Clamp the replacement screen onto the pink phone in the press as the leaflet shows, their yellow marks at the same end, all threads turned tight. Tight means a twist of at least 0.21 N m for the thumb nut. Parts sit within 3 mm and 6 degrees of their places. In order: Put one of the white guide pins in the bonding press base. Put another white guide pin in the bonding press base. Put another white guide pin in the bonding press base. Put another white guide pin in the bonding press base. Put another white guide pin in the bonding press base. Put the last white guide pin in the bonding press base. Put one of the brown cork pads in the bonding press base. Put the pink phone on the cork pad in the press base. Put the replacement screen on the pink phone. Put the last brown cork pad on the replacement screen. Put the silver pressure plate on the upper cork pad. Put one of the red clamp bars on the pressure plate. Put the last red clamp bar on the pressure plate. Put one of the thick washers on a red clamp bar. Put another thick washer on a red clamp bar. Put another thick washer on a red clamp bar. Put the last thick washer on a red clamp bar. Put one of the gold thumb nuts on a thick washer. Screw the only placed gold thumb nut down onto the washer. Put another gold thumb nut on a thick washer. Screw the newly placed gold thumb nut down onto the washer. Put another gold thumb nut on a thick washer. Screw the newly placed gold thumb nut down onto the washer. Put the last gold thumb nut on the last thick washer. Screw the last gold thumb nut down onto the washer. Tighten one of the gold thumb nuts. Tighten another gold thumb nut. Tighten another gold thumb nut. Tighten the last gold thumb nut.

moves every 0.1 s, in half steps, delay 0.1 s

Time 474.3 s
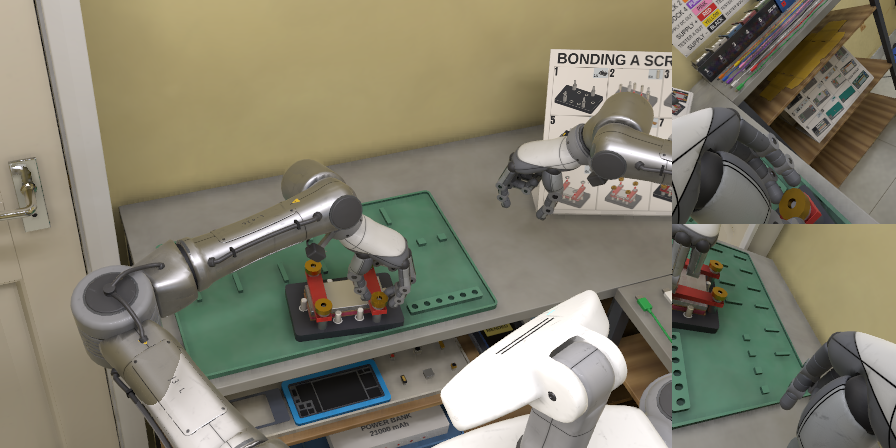C544 R598761533499600500410499543027t514521634i516581635m507547580r489543571e691706468 L539777496502600500400502499030t515473633i527425636m506429634r489455563e451728437

L497470500500488500500t500501501i499499500m500497501r500501506e497480497
L497482500500452500500t500499500r500500504e477468478
L498494496502420501500m500502500
L498498493502408501500
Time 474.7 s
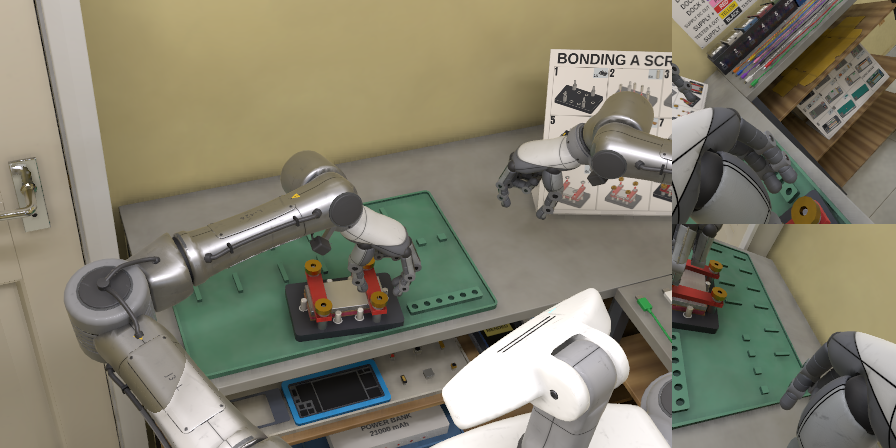C544 R598762533499600500410499543027t514521634i516581635m507547580r489543571e690707469 L539773497501600500403501475036t514475634i526423635m506423635r489456570e447721433

L495496493501416498500r500500501
L481498492503438497500
L458500489501454498500
L440500485501456498500
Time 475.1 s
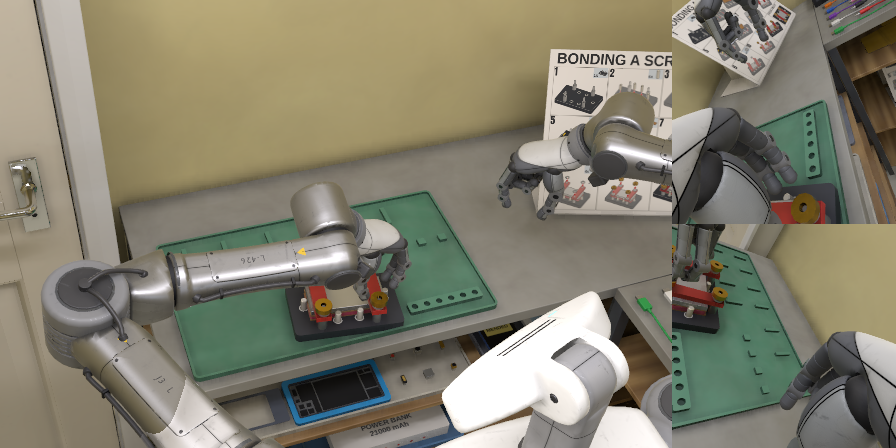C544 R598761533499600500410499543027t514521634i516581635m507547580r489543571e690706469 L536773496501600501431502428036t514475634i526423635m507423635r489456571e442720427

R498496496 L434500482502452501500
L436498484502454501500
L445498486500460500500
L458500489499470502500
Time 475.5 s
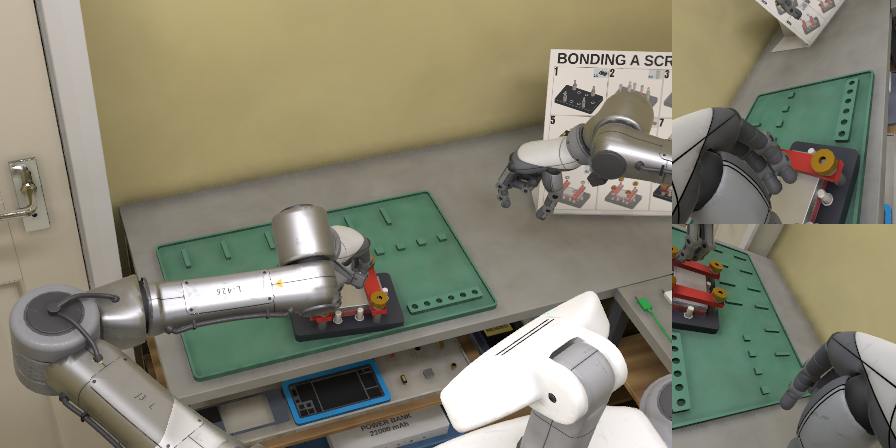C544 R598761533499600500410499543027t514521634i516581635m507547580r489543571e690706468 L524773493501600502455502411036t514475634i526423635m507423635r489456571e436722421

L471500492499480502500
L485498496500490500500
hold
hold
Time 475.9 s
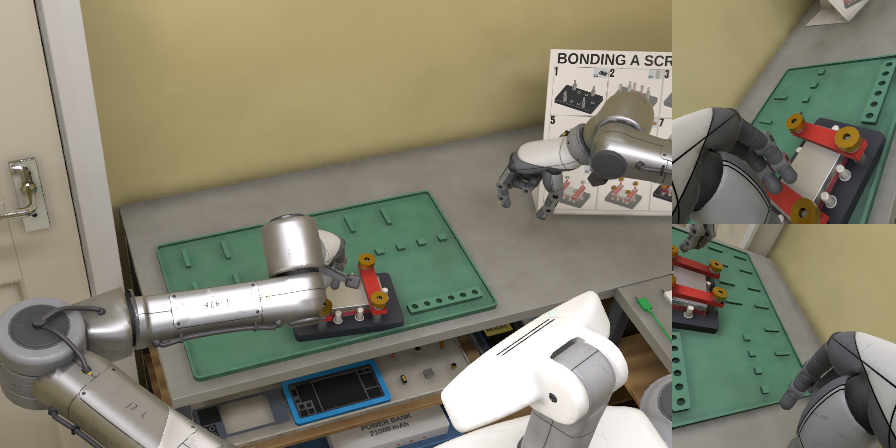C544 R598761533499600500410499543027t514521634i516581635m507547580r489543571e690706468 L517773492501600502471502404036t514475634i526423635m507423635r489456571e434722417

L501514496
L502528494
L501530496
L500526497t500499500i500502500m500501500
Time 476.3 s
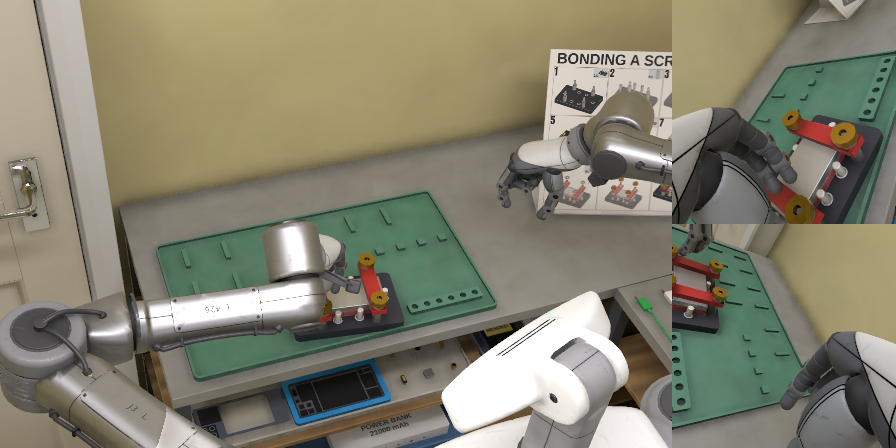C544 R598761533499600500410499543027t514521634i516581635m507547580r489543571e690706468 L517777491501600502471502404036t514475634i526423635m507423635r489456571e434726417

L500514497t501496500i500505500m500505500
L500504497502502501500i500505500
Lt501496500i500505500m500505500
L500498497500502500500t501497500i500505500m500505500
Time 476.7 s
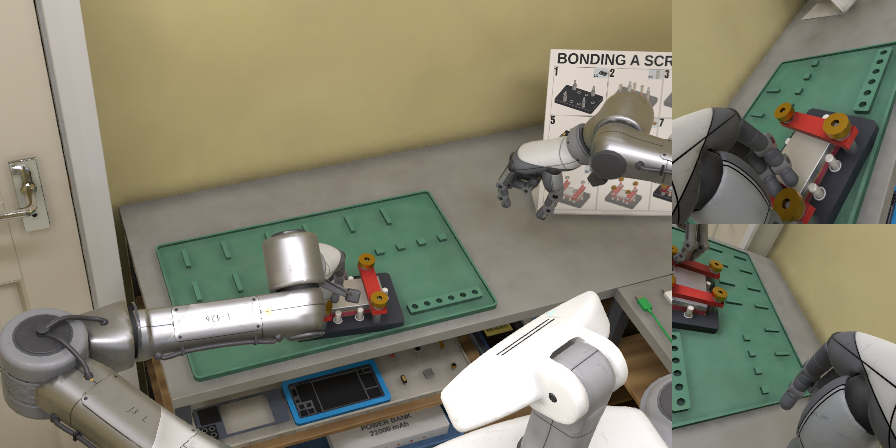C544 R598761533499600500410499543027t514521634i516581635m507547580r489543571e690706468 L517779491500600502470502405028t515472634i526427635m507427635r489456571e434727417

L498498499500504500500t500497500i500505500m500505500
Lt501497500i500505500m500499500
L498498496500502500500t500501500i500505500m500499500
L498498496500508500500t500494499i499503499m500504499
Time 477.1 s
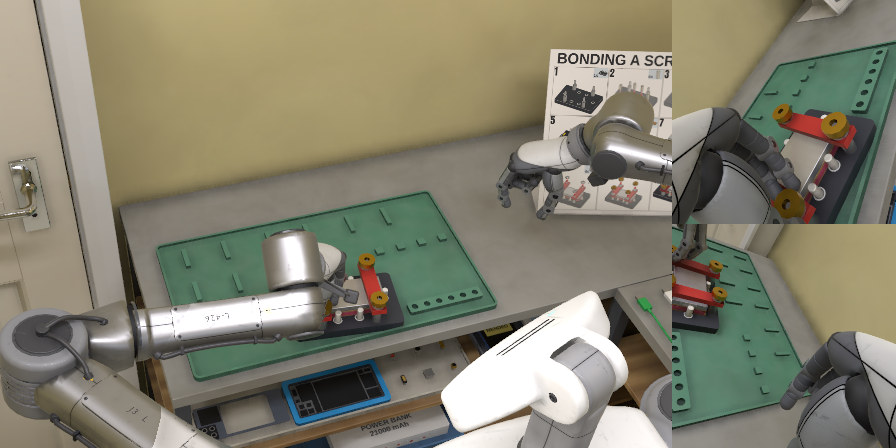C544 R598761533499600500410499543027t514521634i516581635m507547580r489543571e690706468 L517779492500600502468502405022t515470634i526433636m507430636r489456571e434727417

L497498497500534500500t502483495i498508497m500511497r500500497
L497498497500558500500t502476492i498512495m499514495
L498496499500544500500t502474491i498513495m499514494r500500497
Lt503472489i498514494m500515493r500500497
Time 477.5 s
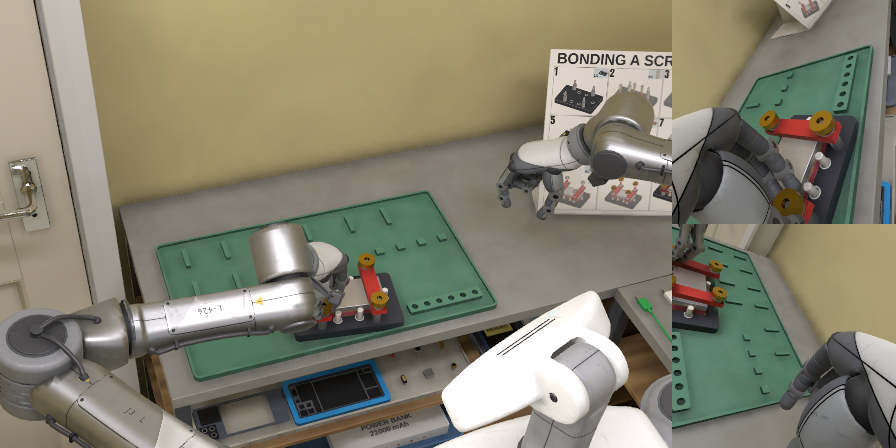C544 R598761533499600500410499543027t514521634i516581635m507547580r489543571e690706468 L517780491500600502443502418018t516467634i526435635m506432635r489456569e432724415

Lt503471488i497514494r500500497
Lt503471488i497514495r500500497
L498496499501508498500t503469487i497515494m499516492r500499497
L496498499500538500500t503467486r500499497
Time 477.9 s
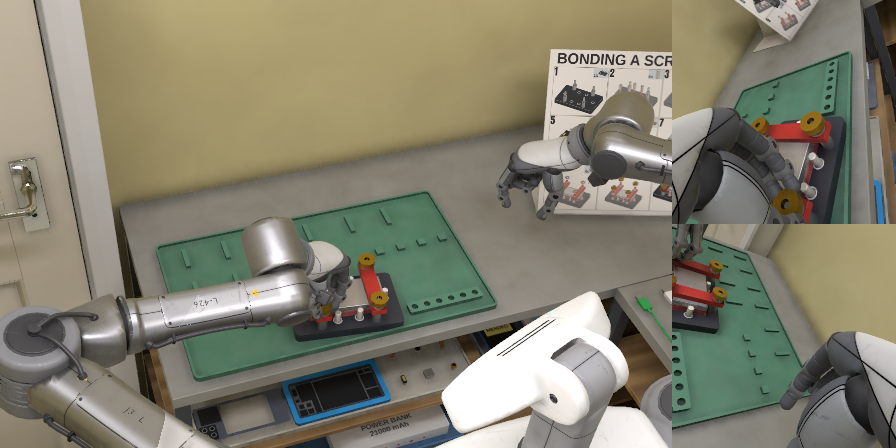C544 R598761533499600500410499543027t514521634i516581635m507547580r489543571e690706469 L518780491500600502441502419017t516467633i525435635m507432635r489456565e432724415

L496498499500566500500t503467486i497516494m499517492r500499497
L497496500500554500500t503468486
Lt502469486i498515494m500519491r500499498e506486508
Lt502469487i498513495
